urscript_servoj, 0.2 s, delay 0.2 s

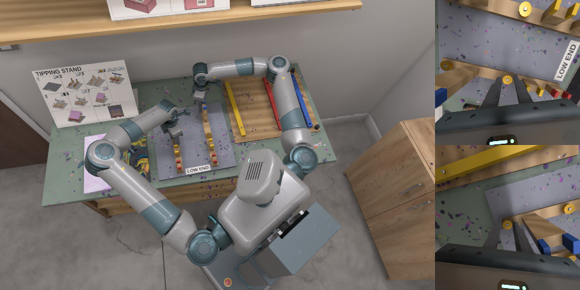R joints 98 36 -98 94 -84 86 -162, 646 -203 50, 0 0 -100, -63 78 0, 33. L joints 111 16 -115 101 108 -69 161, 573 26 51, 0 0 -100, -100 10 1, 35. Torso joints 607. Base. Camera -43 283 1228, 35 -30 -89, -63 -77 1
servoj([1.7184, 0.6351, -1.7177, 1.6440, -1.4582, 1.4990, -2.8244]) # right
rq_move(189) # right
servoj([1.9443, 0.2796, -1.9994, 1.7558, 1.8864, -1.2097, 2.8108]) # left
rq_move(185) # left
set_torso([0.607])
set_base([0.000, 0.000, 0.0000])

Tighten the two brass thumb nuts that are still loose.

servoj([1.7184, 0.6361, -1.7184, 1.6424, -1.4571, 1.4985, -2.7932]) # right
rq_move(254) # right
servoj([1.9406, 0.2789, -1.9944, 1.7530, 1.8855, -1.2156, 2.7769]) # left
rq_move(255) # left
